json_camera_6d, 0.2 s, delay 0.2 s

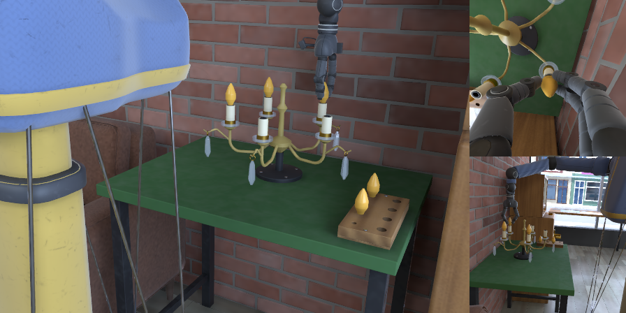R 277 -206 1482, -3 95 32, 39 -28 88, 20, tips 0 -22 176, 15 18 177, -15 25 179. Base. Camera 520, 2 -95 -32
{"arm": {"position": [0.277, -0.206, 1.482], "rotation": [-0.920, -0.149, 0.363, 0.391, -0.283, 0.876], "gripper": 0.020, "thumb": [0.000, -0.022, 0.176], "index": [0.015, 0.018, 0.177], "middle": [-0.015, 0.025, 0.179]}, "base": [0.000, 0.000, 0.000]}

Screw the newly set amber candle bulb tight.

{"arm": {"position": [0.279, -0.249, 1.466], "rotation": [-0.920, -0.147, 0.364, 0.391, -0.283, 0.876], "gripper": 0.029, "thumb": [0.000, -0.027, 0.176], "index": [0.015, 0.022, 0.177], "middle": [-0.015, 0.031, 0.179]}, "base": [0.000, 0.000, 0.000]}
